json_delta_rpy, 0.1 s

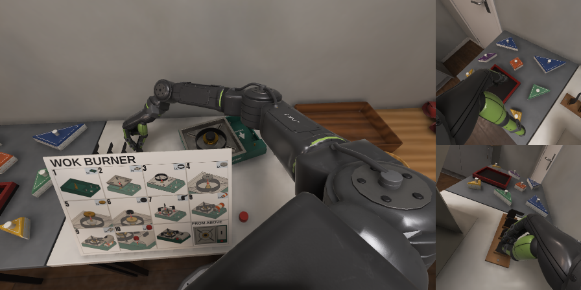R 588 -64 93, -22 29 -93, 59 80 11, 0, tips 14 42 124, 23 55 125, 5 55 125, -10 40 63, -21 39 57. L 615 332 320, -4 -41 -91, -84 -48 25, 96, tips 15 12 123, 21 -106 124, 4 -106 125, -13 -107 122, -28 -104 102. Base. Head -36 51. Camera 88 -42 614, 51 -37 -78, -59 -81 0

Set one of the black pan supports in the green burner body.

{"right": {"position": {"x": -13.6, "y": -15.3, "z": 9.6}, "rotation": {"roll": 0.1, "pitch": -0.1, "yaw": -2.1}, "index": {"index_x": 0.3, "index_y": -1.4, "index_z": -1.0}, "middle": {"middle_x": 0.2, "middle_y": -1.0, "middle_z": -0.5}, "ring": {"ring_x": 0.0, "ring_y": 0.0, "ring_z": -1.3}, "little": {"little_x": 0.0, "little_y": 1.0, "little_z": -1.3}}, "left": {"position": {"x": -0.4, "y": -0.6, "z": 0.4}}}
